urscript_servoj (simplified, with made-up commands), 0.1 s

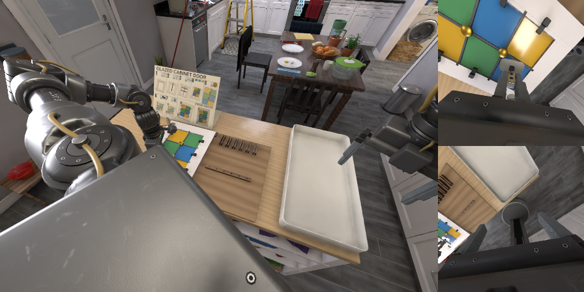R joints 145 -4 -133 106 -31 42 -159, 456 -24 1305, 0 0 -100, 0 -100 0, 110. L joints 90 100 -121 111 -60 -11 -126, 228 603 986, 1 0 -100, -69 -72 -1, 15. Torso joints 921. Base. Head 48 50. Camera 101 58 1612, 43 48 -77, 74 -67 0
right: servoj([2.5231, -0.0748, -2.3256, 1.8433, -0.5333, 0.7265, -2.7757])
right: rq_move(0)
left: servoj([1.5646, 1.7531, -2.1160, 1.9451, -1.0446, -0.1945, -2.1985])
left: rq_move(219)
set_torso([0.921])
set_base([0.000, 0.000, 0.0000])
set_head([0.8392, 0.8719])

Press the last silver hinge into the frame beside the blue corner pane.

right: servoj([2.5233, -0.0745, -2.3260, 1.8440, -0.5334, 0.7256, -2.7761])
left: servoj([1.5143, 1.8667, -2.0903, 1.9048, -1.0151, -0.1675, -2.4776])
left: rq_move(254)
set_base([0.000, 0.000, -0.0002])
set_head([0.8372, 0.8716])
